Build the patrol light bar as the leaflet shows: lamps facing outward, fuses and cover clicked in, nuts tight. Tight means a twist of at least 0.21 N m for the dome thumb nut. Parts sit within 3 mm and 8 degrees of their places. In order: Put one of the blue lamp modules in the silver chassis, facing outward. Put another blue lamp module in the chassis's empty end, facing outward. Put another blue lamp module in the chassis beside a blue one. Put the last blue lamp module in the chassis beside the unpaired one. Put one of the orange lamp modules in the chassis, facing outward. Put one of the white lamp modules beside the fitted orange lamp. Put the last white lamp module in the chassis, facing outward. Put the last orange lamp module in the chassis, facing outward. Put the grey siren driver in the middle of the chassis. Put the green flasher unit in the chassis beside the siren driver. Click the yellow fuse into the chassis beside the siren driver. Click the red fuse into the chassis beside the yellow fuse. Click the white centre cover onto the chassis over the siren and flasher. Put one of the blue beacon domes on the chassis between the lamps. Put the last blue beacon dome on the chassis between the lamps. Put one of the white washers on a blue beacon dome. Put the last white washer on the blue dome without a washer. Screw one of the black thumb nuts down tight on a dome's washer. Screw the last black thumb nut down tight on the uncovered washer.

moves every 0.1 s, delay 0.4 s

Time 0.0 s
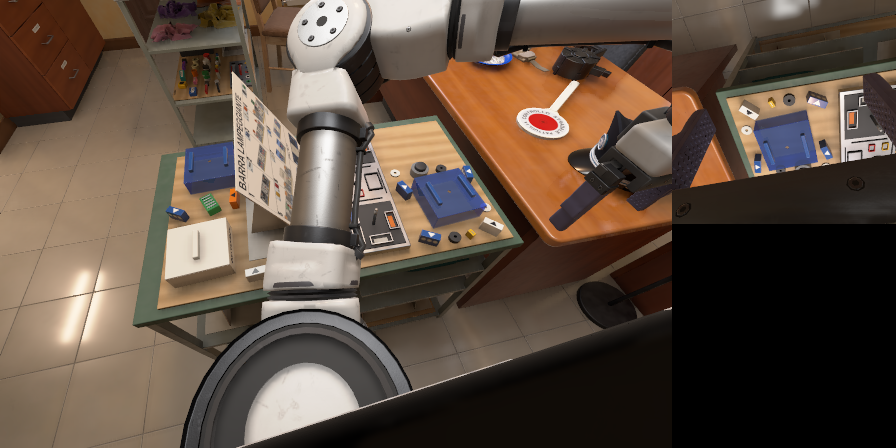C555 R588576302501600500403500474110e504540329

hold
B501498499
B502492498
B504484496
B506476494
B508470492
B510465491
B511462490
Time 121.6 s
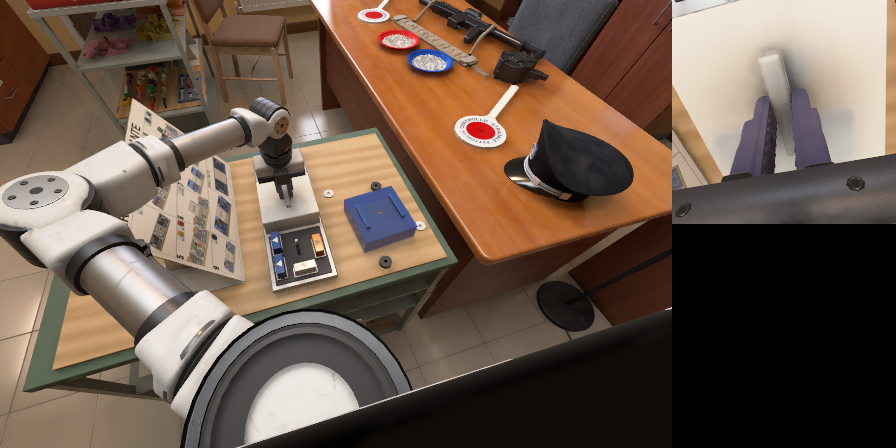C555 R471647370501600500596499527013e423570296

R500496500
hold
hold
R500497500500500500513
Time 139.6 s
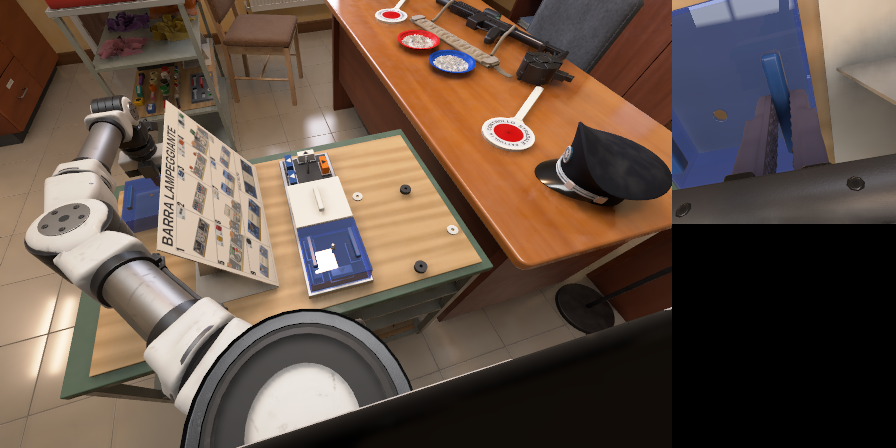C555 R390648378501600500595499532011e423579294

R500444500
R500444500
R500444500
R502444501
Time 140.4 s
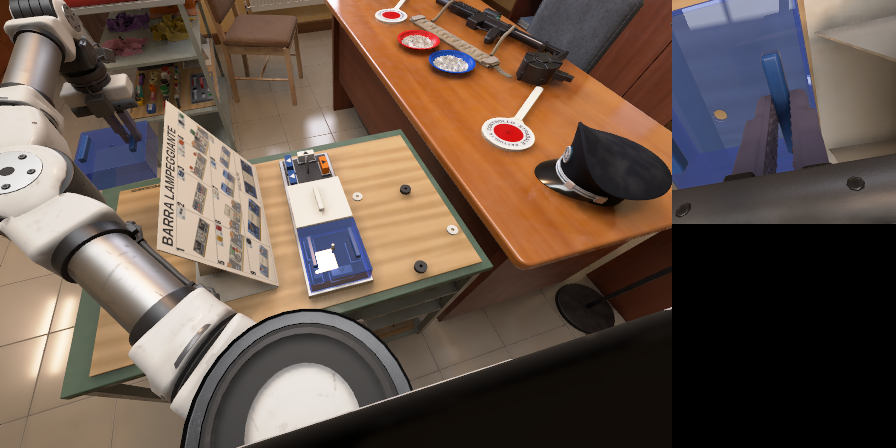C555 R390603378501600501595499532011e427557297

R560471515
R566486516499501500500
R569496517499501499500
R570500518500502499500
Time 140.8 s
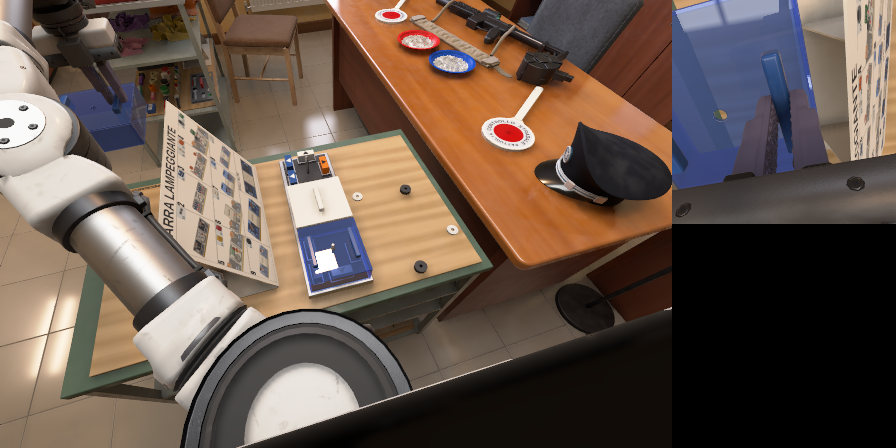C555 R399581381501600501595499532011e433547300

R569501518
R569507518500501500500
R569517518500501500500
R569532518
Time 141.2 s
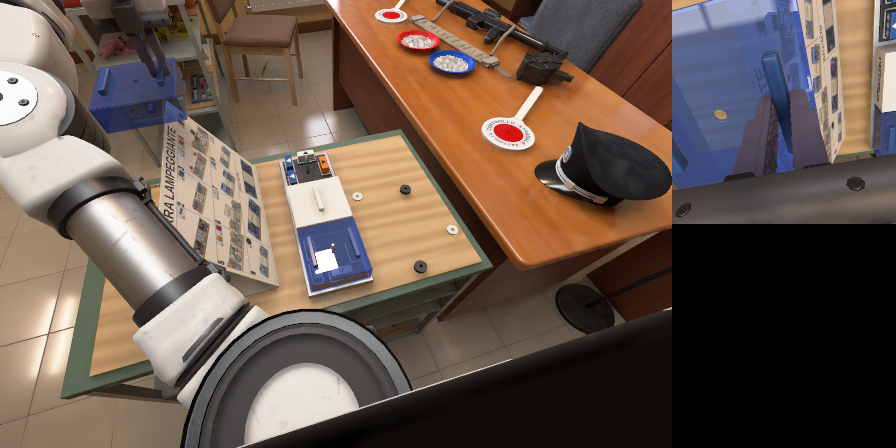C555 R427576387501600500595499530011e437543302

R568544517500501500500
R568552517500502500500
R567555517
R559555515500501500500
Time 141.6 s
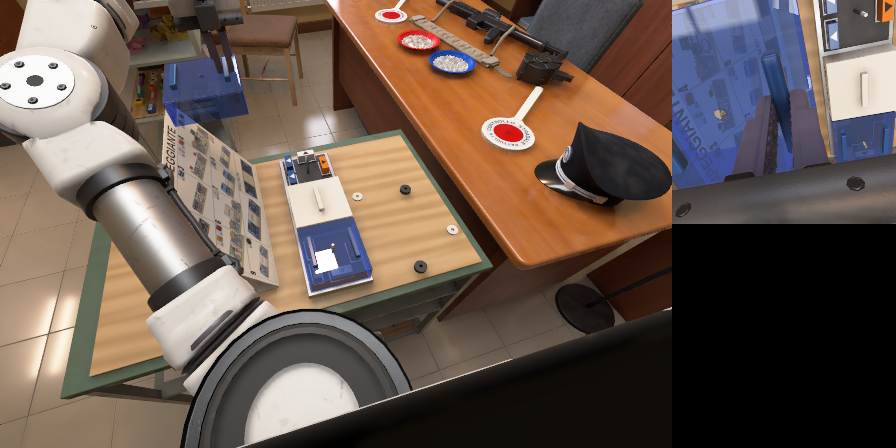C555 R455580395501600500596499529011e443545310

R548555512
R531555507
R517555504
R505553502
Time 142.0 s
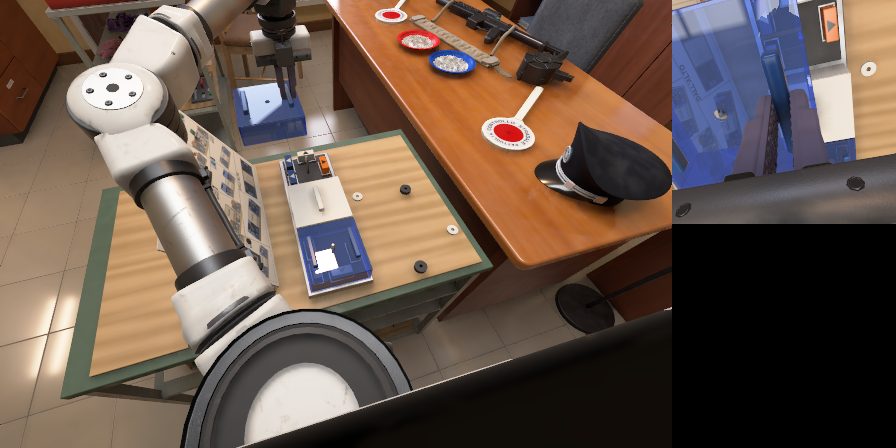C555 R483602402501600499596499527011e451555320

R501550500500501500500
R499538500
R499524500
R499510500
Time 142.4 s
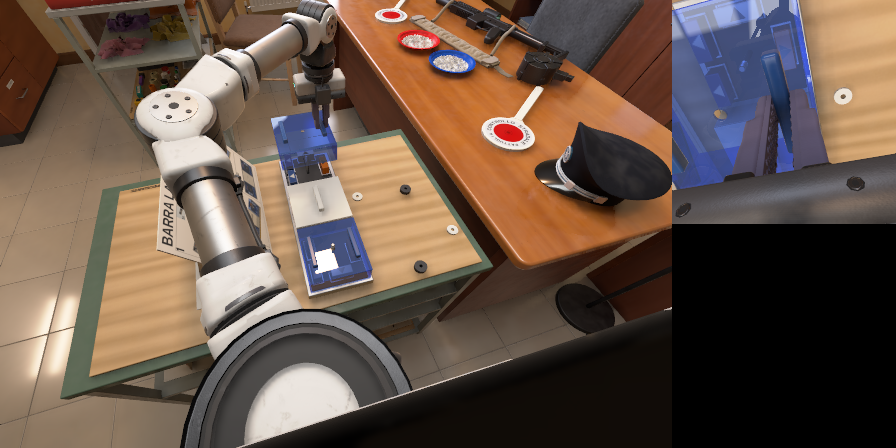C555 R495625405501600499596499527011e455566324

R500503499
hold
hold
R499500501
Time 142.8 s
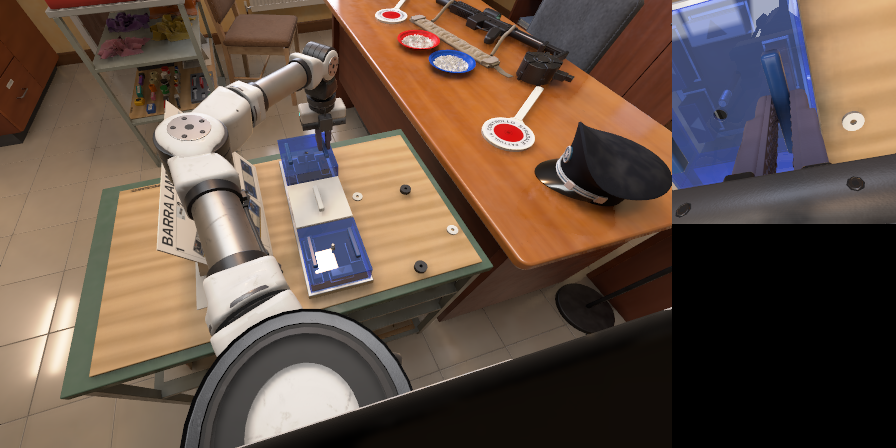C555 R495639405501600499597499526011e454572325

R498502502500500501500
R499505501
R500507500
R500510500
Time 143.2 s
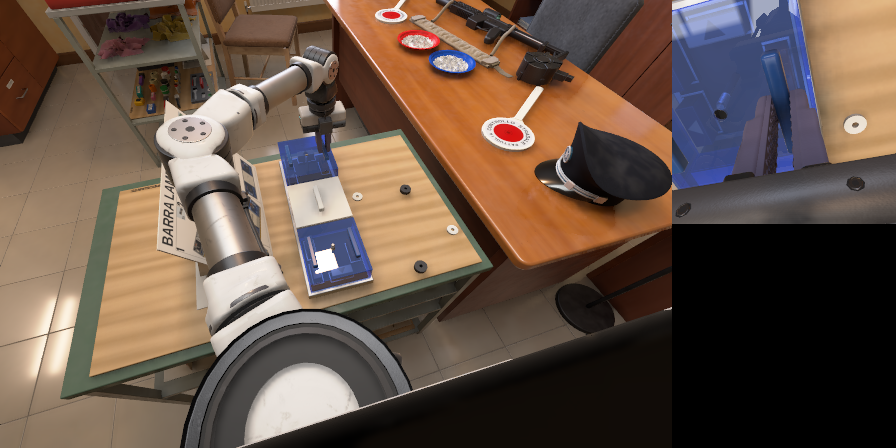C555 R495640405501600500597499526011e454572325

R500512500
R500511500
R500509500
hold
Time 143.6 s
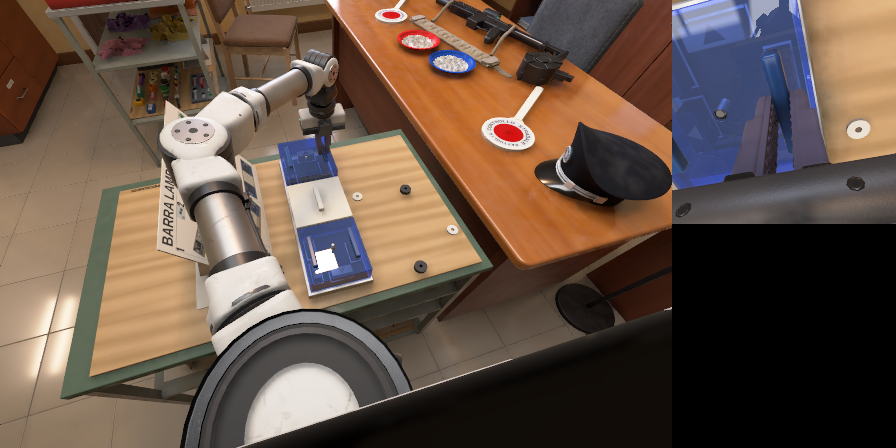C555 R495643406500600500597500526011e455574325

hold
hold
R500500500500500500513
hold
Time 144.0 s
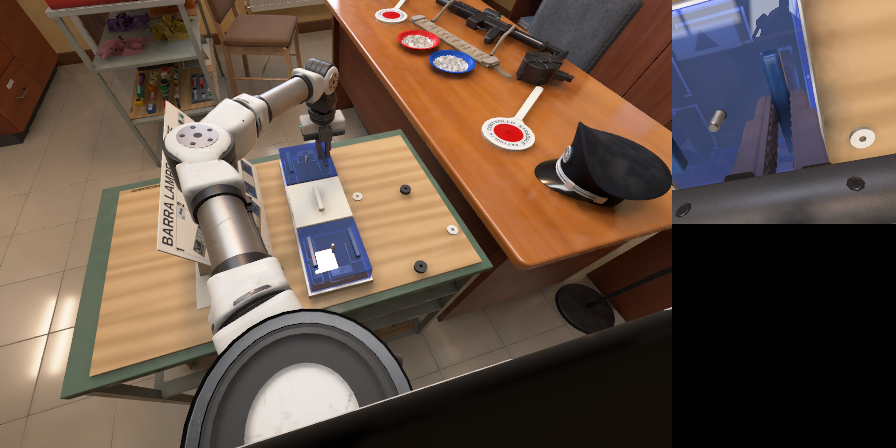C555 R495647406500600500597500526011e455576325

hold
hold
hold
hold
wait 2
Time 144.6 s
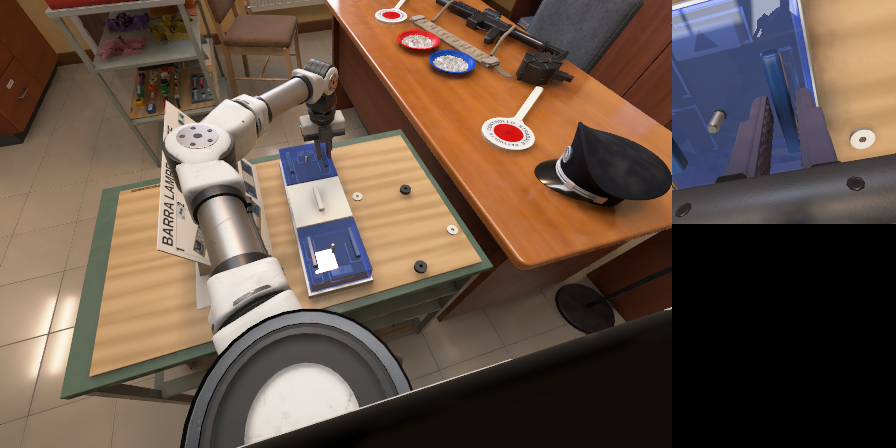C555 R495647406501600500597500526024e455576325

R500492500500500500522
R500485500
R501482499
R504485496e497497498
R512490489e495497497
R523497480
R536500469
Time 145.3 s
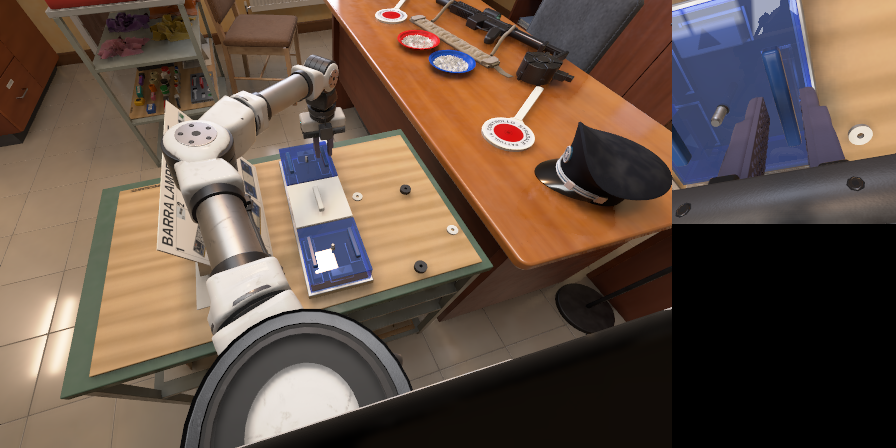C555 R495643406500600500597500526024e455573325

R544502462
R542509463
R535519469
R523533479
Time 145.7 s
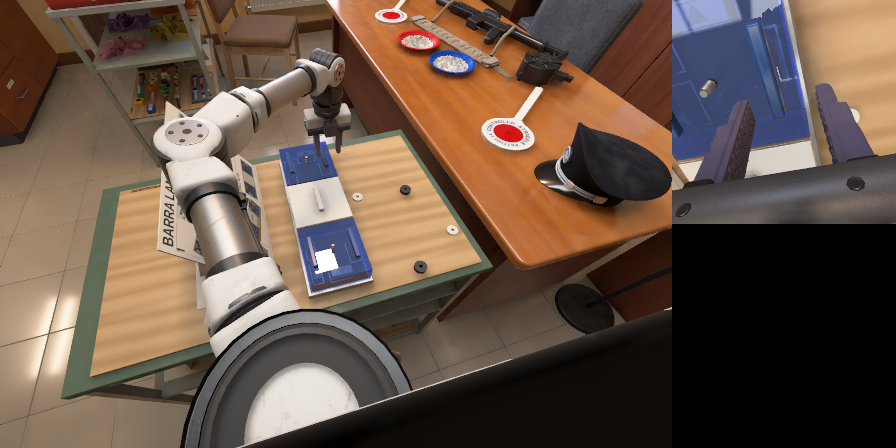C555 R502640400500600500597500526046e453572324

R513541489
R505537495
R502525499
R500512500
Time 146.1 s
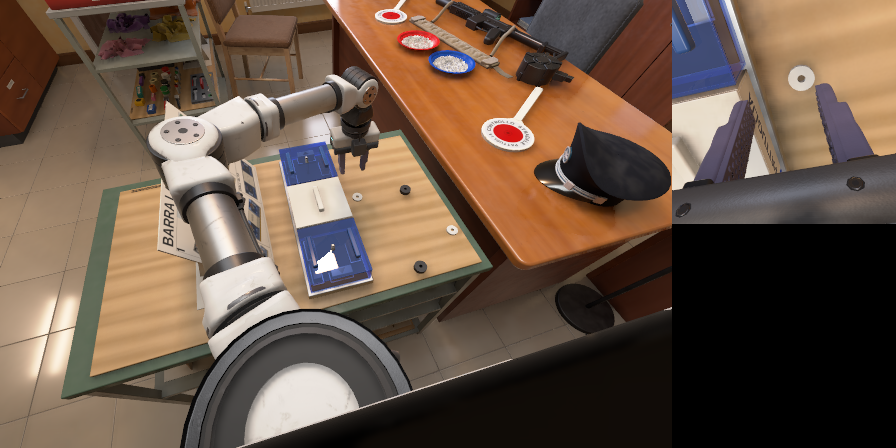C555 R516644387500600500597500526046e453573324

hold
hold
hold
R500505500
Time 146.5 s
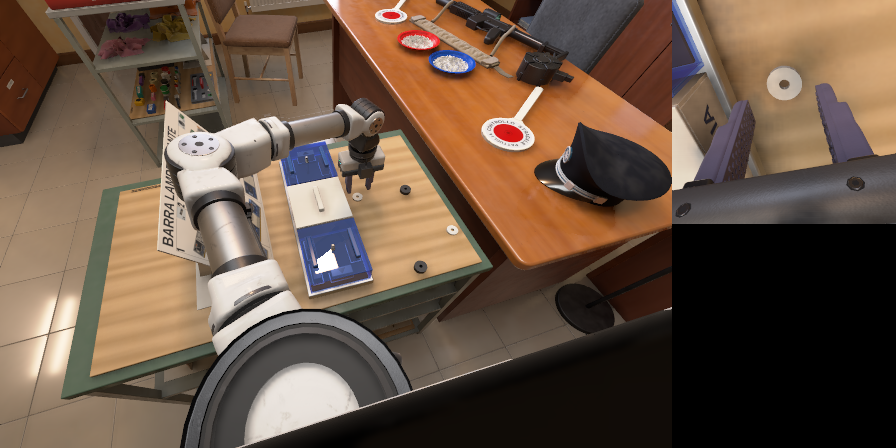C555 R520658384500600499596500526046e454580325

R500511500
R500515500
R500515500501499500500
R500511500
R500507500
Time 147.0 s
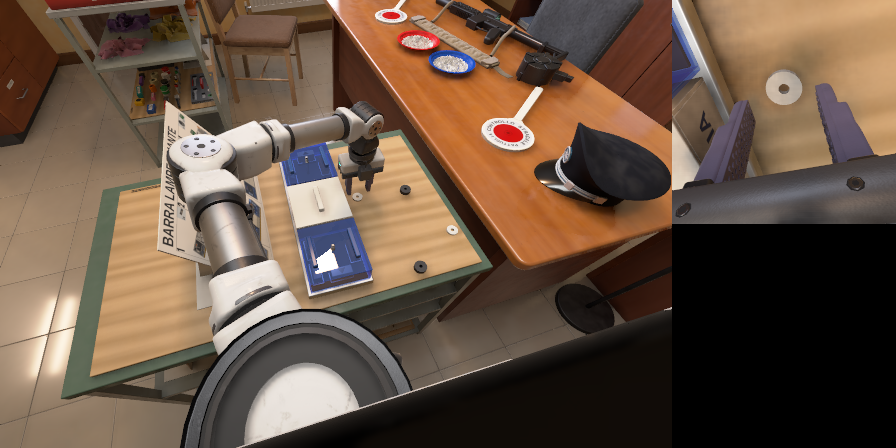C555 R520660384500600499596500526046e455581325

hold
hold
R500500500500500500480
hold
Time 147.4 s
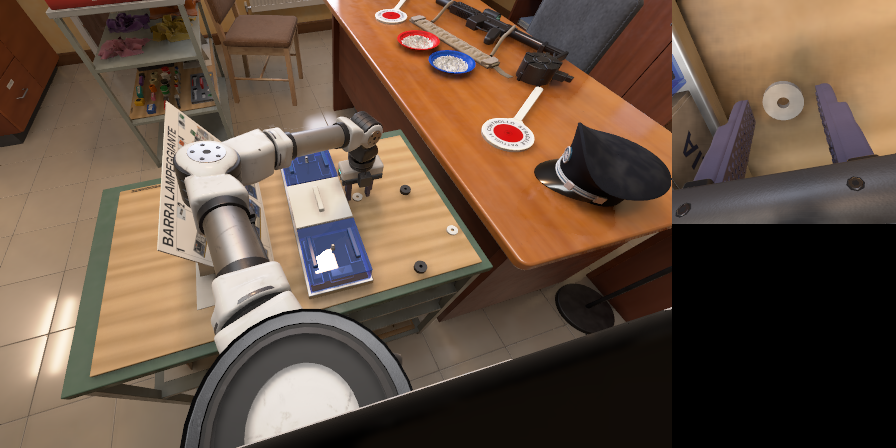C555 R520665384500600500596500527046e455584325

hold
hold
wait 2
R500500500500500500496
hold
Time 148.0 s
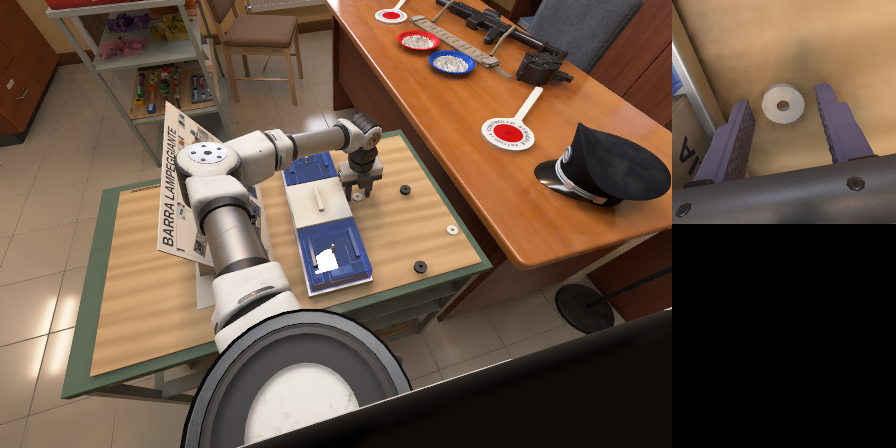C555 R520666384500600500596500527042e455584325

hold
R500494500
R500485500
R500471500
R499460501
R493453503
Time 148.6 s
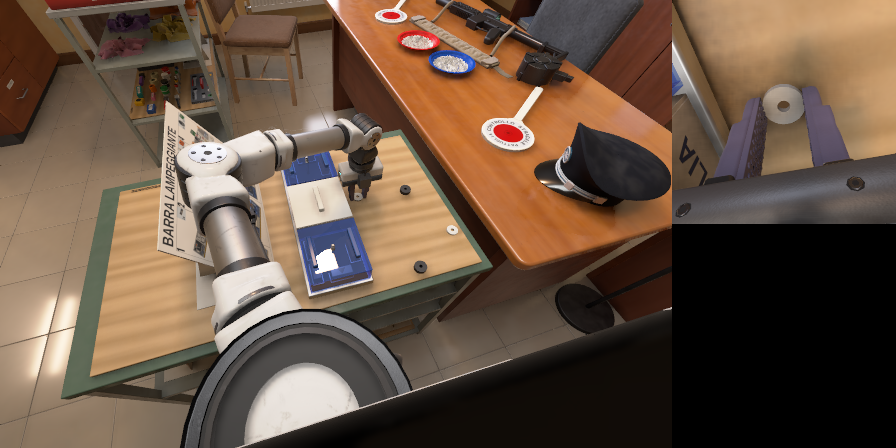C555 R520665384500600500596500527028e455583325

R485452506
R473456512
R461463518
R450476522
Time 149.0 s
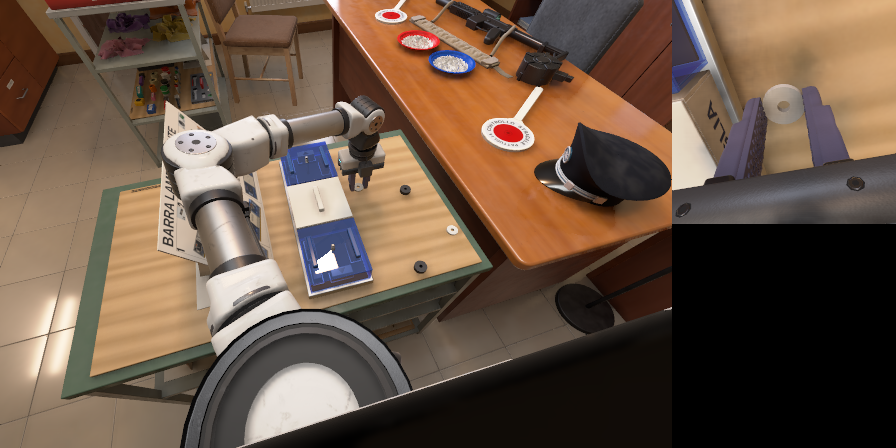C555 R519650385500600501596499527028e453575324

R445488524
R448496523
R456499520
R469500514
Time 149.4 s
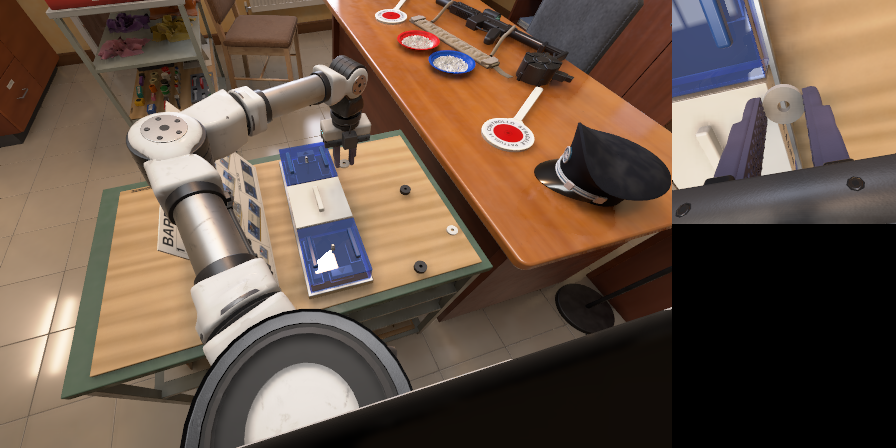C555 R507636390500600500596499527028e449569321

R481500509
R492501504
hold
R500500500
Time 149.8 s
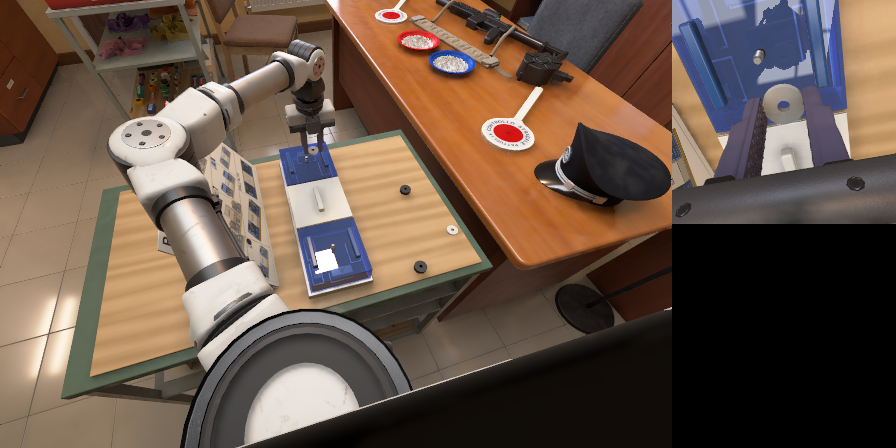C555 R485634399501600500596499527028e445569318

hold
R500500500
R500504502
R499509504
R499513505
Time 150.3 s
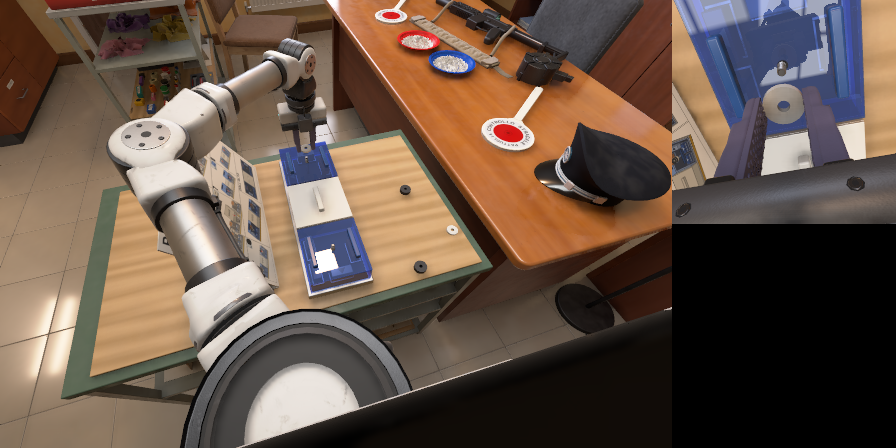C555 R483634400500600500596500527028e445569318

R499516505
R499515503
R499512501
R500509501
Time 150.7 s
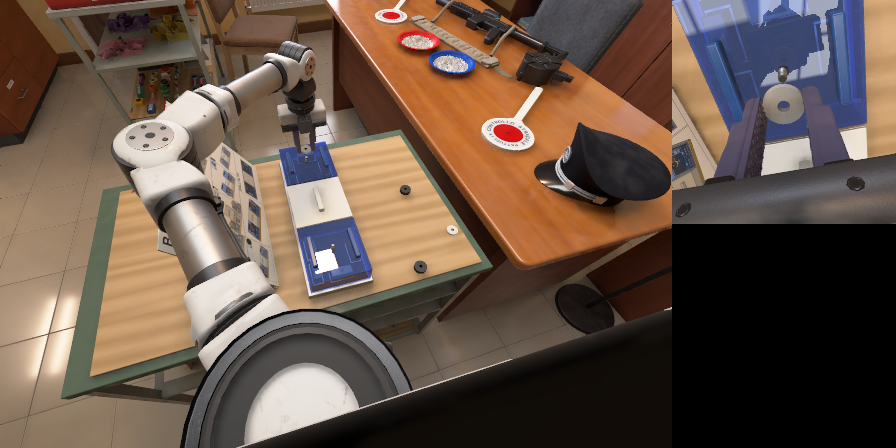C555 R483636401500600500596499527028e445570319

R500508501
R500510500
R500511500
R500510500
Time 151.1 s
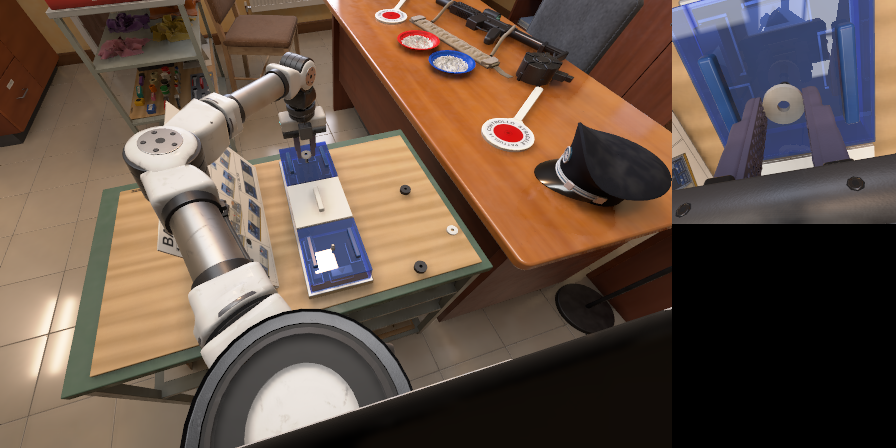C555 R483642402500600500596499527028e446573320

R500508500
hold
hold
R500500500
